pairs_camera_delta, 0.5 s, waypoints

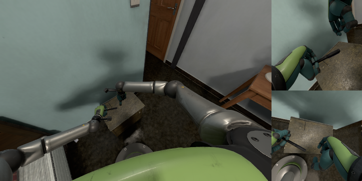R -131 110 777, 2 91 41, -19 -40 90, 21, tips 17 22 107, 17 72 108, 6 43 74, -9 40 66, -21 39 60. L -255 172 793, 12 25 96, 24 93 -28, 0, tips 17 -36 106, 19 -55 108, 6 -45 63, -10 -43 56, -22 -41 51. Camera 949, 0 -59 -81

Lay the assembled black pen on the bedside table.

R: position x=+64 y=-18 z=+8 rotation rx=-0.2 ry=-0.1 rz=+0.0 thumb thumb_x=+0 thumb_y=+0 thumb_z=+0 index index_x=+0 index_y=+0 index_z=+0 middle middle_x=+0 middle_y=+0 middle_z=+0 ring ring_x=+0 ring_y=+0 ring_z=+0 little little_x=+0 little_y=+0 little_z=-1 | L: position x=+31 y=+66 z=+89 rotation rx=-13.7 ry=-5.6 rz=-14.4 grip=+1 thumb thumb_x=+2 thumb_y=-13 thumb_z=-8 index index_x=+3 index_y=+14 index_z=-9 ring ring_x=+0 ring_y=+0 ring_z=+1 little little_x=+0 little_y=+0 little_z=+0
